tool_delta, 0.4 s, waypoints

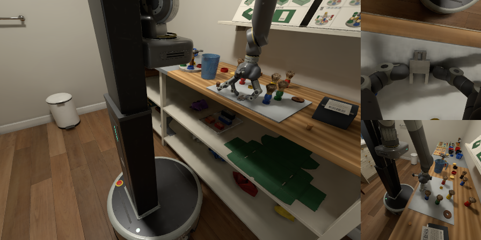R 328 356 777, 0 100 0, -66 0 75, 38, tips 0 -32 157, 30 124 158, 0 30 160, -30 125 157. Base. Camera 1226, 2 55 84, 100 -3 0

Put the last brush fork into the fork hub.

R500500505500500500501t500500500i500501499m500499500 B500500500
